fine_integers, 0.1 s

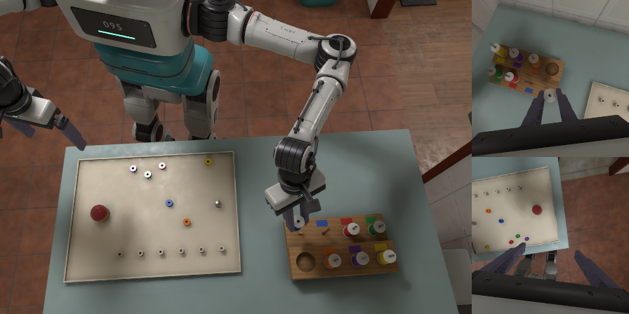R 435 -68 243, 0 0 -100, 0 -100 0, 128. L 466 554 145, 25 23 -94, 69 -72 1, 31. Base. Camera 691 455 1030, -37 -10 -92, -25 97 0
43524,-6780,24336,-31402,15,-1,12800,46648,55411,14500,-27656,-11089,-4877,3122,0,0,0

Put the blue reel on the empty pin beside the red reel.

43526,-6781,24332,-31410,14,-2,12800,45770,60397,15279,-27464,-11217,-4870,2678,-4,0,0
